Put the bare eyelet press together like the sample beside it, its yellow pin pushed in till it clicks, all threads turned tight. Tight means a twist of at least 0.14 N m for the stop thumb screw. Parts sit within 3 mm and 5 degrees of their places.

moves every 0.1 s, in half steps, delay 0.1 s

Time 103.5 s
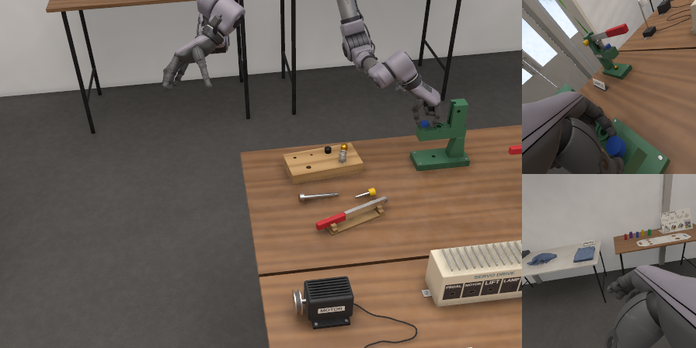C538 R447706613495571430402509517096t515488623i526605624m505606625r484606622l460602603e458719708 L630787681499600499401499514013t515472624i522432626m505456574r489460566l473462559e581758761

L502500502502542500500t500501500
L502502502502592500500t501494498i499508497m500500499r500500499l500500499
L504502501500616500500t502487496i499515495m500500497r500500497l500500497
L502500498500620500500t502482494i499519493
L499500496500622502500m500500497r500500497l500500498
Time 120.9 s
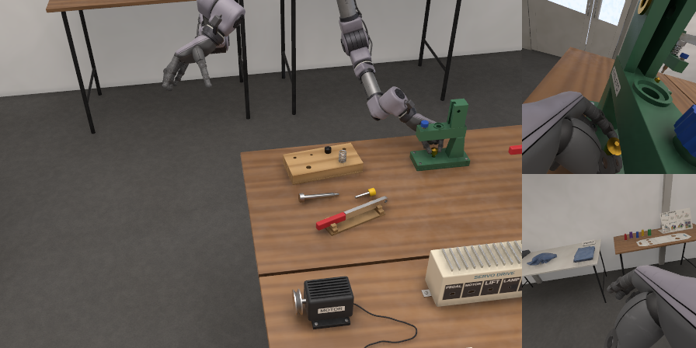C538 R447706614495571430402509517096t515488623i526605624m505606625r484606622l460602603e458719708 L641818683514563423406485471008t514470624i522438625m505455563r488457555l472460551e583765785

L500508500
L500510500
L500510500
L500508500
L500508500
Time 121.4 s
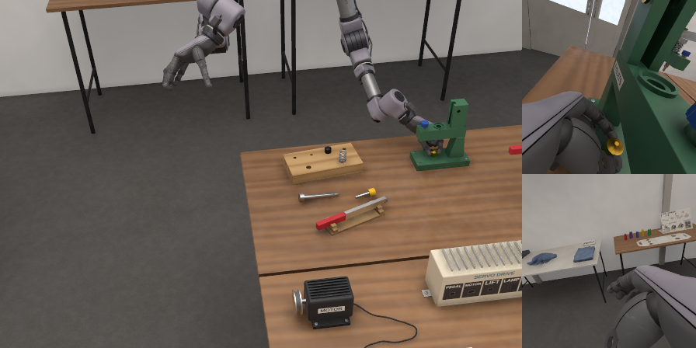C538 R447706614495571430402509517096t515488623i526605624m505606625r484606622l460602603e458719708 L641820683514563423405485471008t514470624i522438625m505455563r488457555l472460551e582764784

hold
L500504500
hold
hold
Lt504484495i498515494
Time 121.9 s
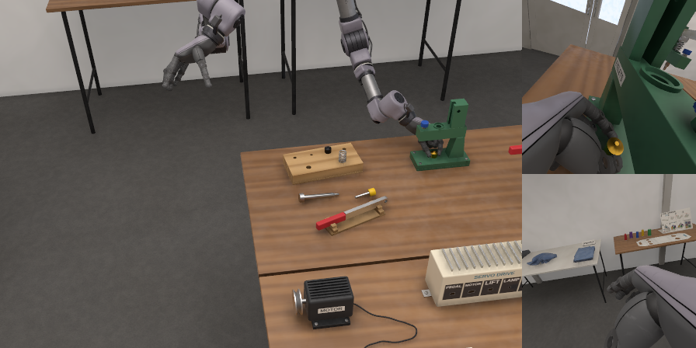C538 R447706613495571430402509517096t515488623i526605624m505606625r484606622l460602603e458719708 L641821683514563423405485471008t514470624i522438625m505455563r488457555l472460551e582764784

Lt501494499i499505499
Lt500501500i500499500
hold
Lt500501500
Li500499500
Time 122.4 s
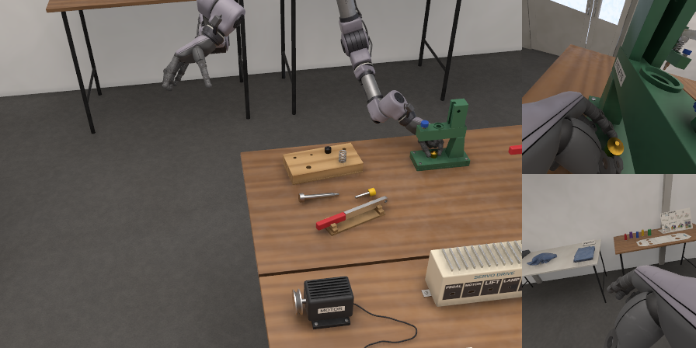C538 R447706613495571430402509517096t515488623i526605624m505606625r484606622l460602603e458719708 L641821683514563423405485471011t514472624i522436626m505455563r488457555l472460551e582764784

Lt500502500i500497500
Lt500506500i500493500m500501503r500501503l500501502
Lt501507500m500501506r500501505l500501504
L499498504t500504500m500500506r500501505l500501504
L498496512t500501500i500499500m500500506r500501506l500501505
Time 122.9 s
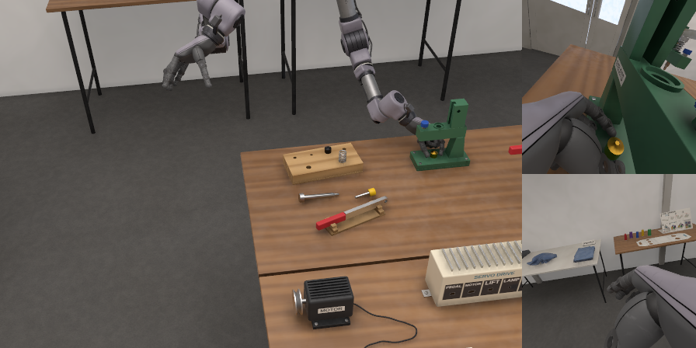C538 R447706613495571430402509517096t515488623i526605624m505606625r484606622l460602603e458719708 L641821683514563423405485471020t515478625i523430626m505456567r488458559l473461554e582764784

L497494523t500499500m500500505r500501505l500501504
L496492531m500500504r500501504l500501503
L492488546l500501502
L489482562
L491468566509498495500t500503500i500497500m500500501r500500501
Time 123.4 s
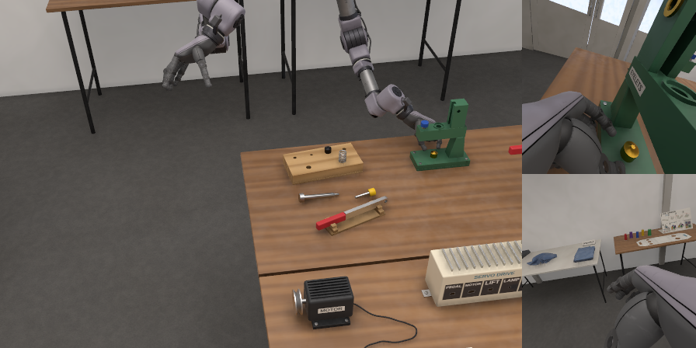C538 R447706613495571430402509517096t515488623i526605624m505606625r484606622l460602603e458719708 L640819692514563423405485471020t515478625i523429626m505456573r489460565l473463559e583765792

L497452561527496488500
L499444547538494484500t500503500
L501448532542494486500
L501456524539494488500
L502466516527496492500
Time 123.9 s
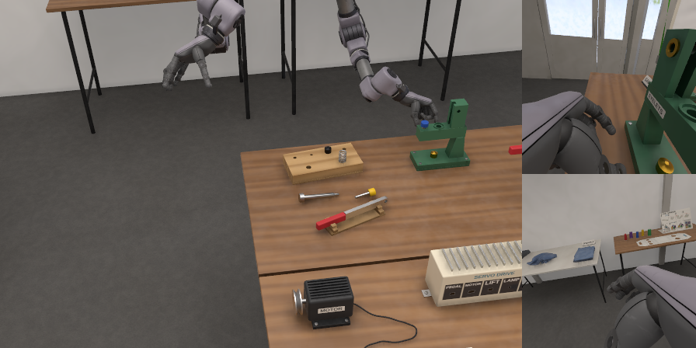C538 R447706614495571430402509517096t515488623i526605624m505606625r484606622l460602603e458719708 L639807706524579444406504466024t515481625i523426626m505456574r489460566l473463559e582765803

L501480510516498496500
L501492504508498497500
hold
L500500498500500500500
hold
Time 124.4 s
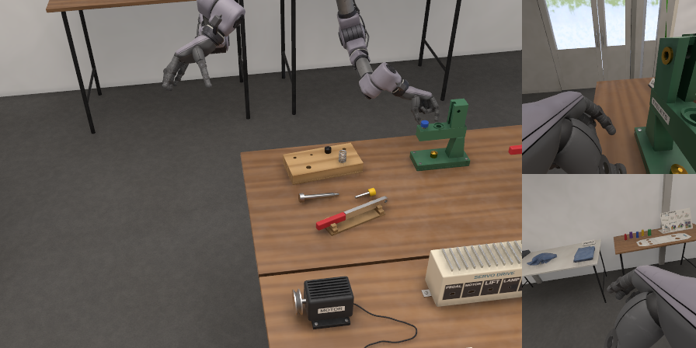C538 R447706613495571430402509517096t515488623i526605624m505606625r484606622l460602603e458719708 L640804708527584453407510465025t515481625i523426626m505456574r489460566l473463559e582766801

hold
B501498500
B504493502
B509486505
L498500498 B513478508
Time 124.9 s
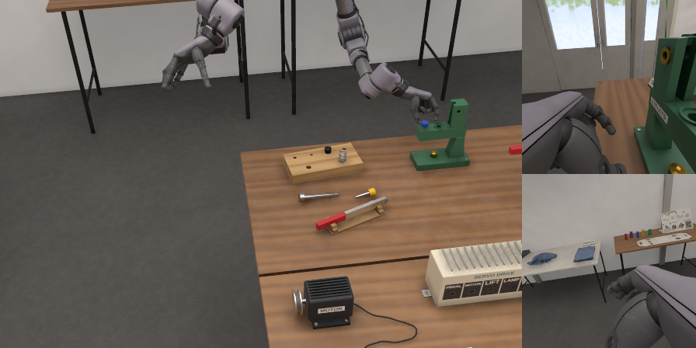C538 R447706612495571430402509516096t515488623i526605624m505606625r484606622l460602603e457719707 L639804708527584453407510465025t515481625i523426626m505456574r489460566l473463559e581766800

B517471510
B521465512
B526458514
B529453516
B531449518
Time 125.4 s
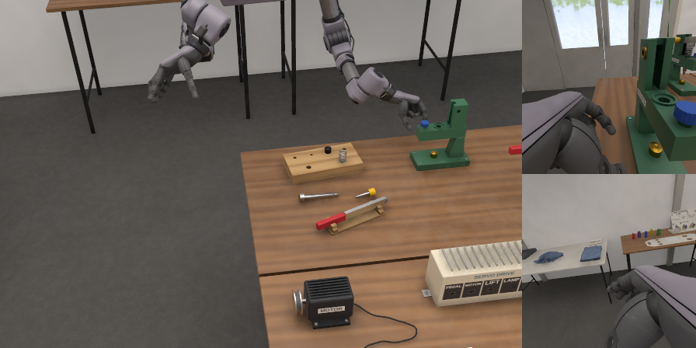C538 R438706597498571430401509512096t515488623i526605624m505606625r484606622l460602603e446719694 L626804701529584454409510461025t515481625i523426626m505456574r489460566l473463559e566766792

B533446519
B535442520
B537440521
B538438521
B538438521
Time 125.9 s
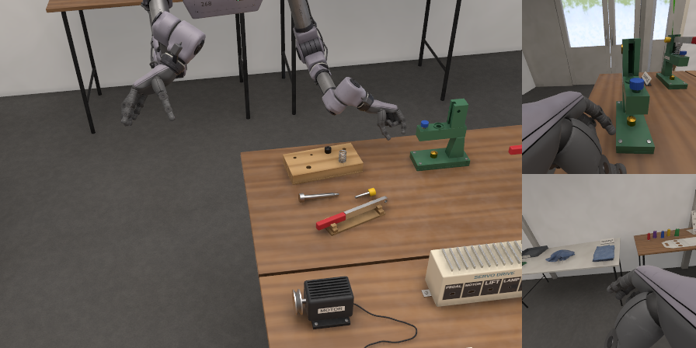C538 R426706571503571430401509505096t515488623i526605624m505606625r484606622l460602603e427719668 L605804688532584456412510454025t515481625i523426626m505456574r489460566l473463559e540766775

B538438522
B538440521
B537441520
B534444519
B531449518
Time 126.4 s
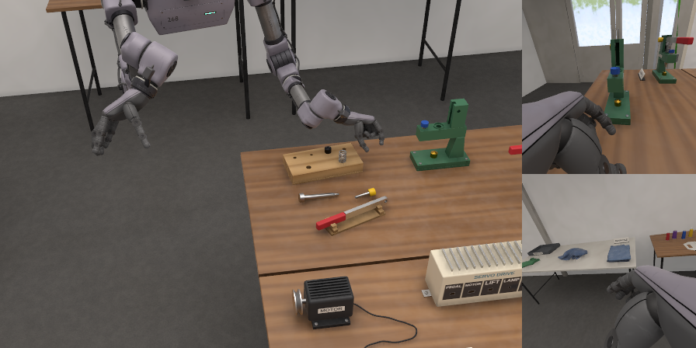C538 R414706541508571430400509497096t515488623i526605624m505606625r484606622l460602603e408719639 L585804672536584458415510448025t515481625i523426626m505456574r489460566l473463559e512766754

B529453517
B526458515
B522464512
B518470510
B513478508
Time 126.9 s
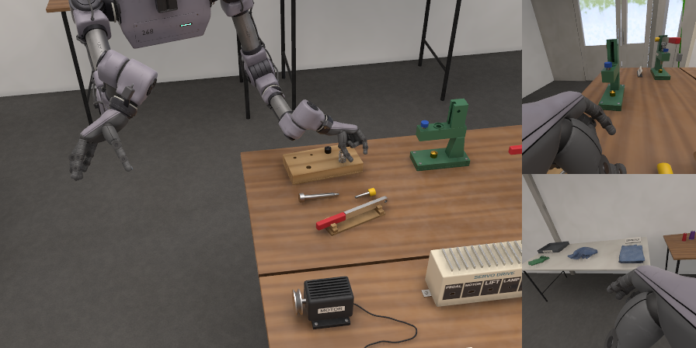C538 R408706520512571431401509492096t515488623i526605624m505606625r484606622l460602603e396719616 L571804660538584460418510443025t515481625i523426626m505456574r489460566l473463559e493766737

B509485506
B505492503
hold
hold
hold
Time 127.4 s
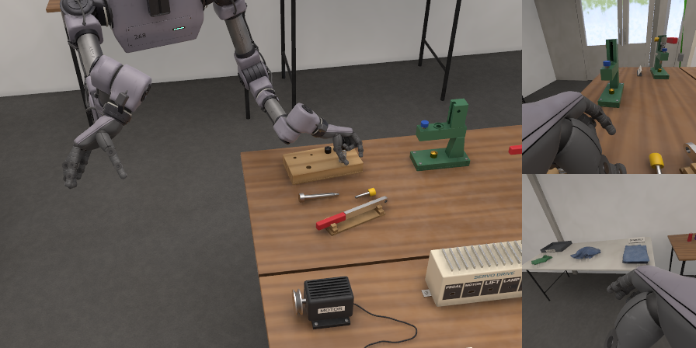C538 R407706515513571431401509490096t515488623i526605624m505606625r484606622l460602603e393719609 L568804657538584461419510442025t515481625i523426626m505456574r489460566l473463559e488766731

hold
hold
L490494518510498501500
L481488537521496503500
L474486556531494504500
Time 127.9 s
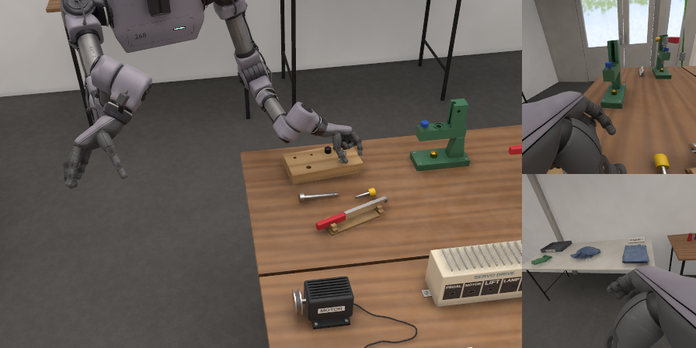C538 R407706515513571431401509490096t515488623i526605624m505606625r484606622l460602603e393719609 L567803660538586465420512442025t515481625i523426626m505456574r489460566l473463559e487766732

L471484565535494505500
L477488554529496504500
L485494538521496503500
L495498521512498502500
L499500506
